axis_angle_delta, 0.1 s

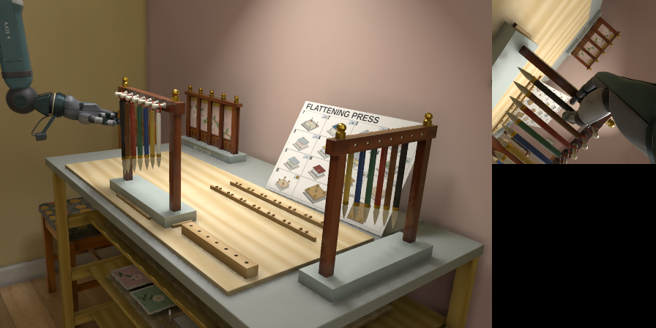R 481 -443 213, 16 -98 -15, 98 17 -10, 10, tips 15 29 125, 15 65 125, 6 43 74. Base. Camera -427 -1324 462, 85 45 -28, 48 -88 5

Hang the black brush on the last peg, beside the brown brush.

position: -0.8 1.6 2.1; rotation: 0.01 0.00 1.00 0.5; thumb: 0.0 0.0 0.0; index: 0.0 0.0 0.0; middle: 0.0 0.0 0.0
base: 0.0 0.0 0.0
